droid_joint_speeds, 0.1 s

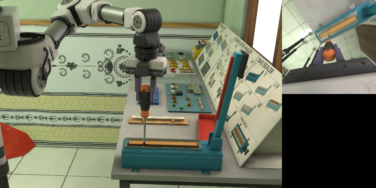R joints -67 109 73 130 64 90 -124, 578 -22 1057, 0 0 -100, 85 -53 0, 31. Torso joints 658. Base. Camera 311 -921 1423, 25 90 -36, 96 -27 1

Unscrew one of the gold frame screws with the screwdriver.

[-0.01, 0.03, 0.02, -0.02, -0.02, -0.03, -0.20, 0.80, -0.003, 0.000, 0.000, 0.00]
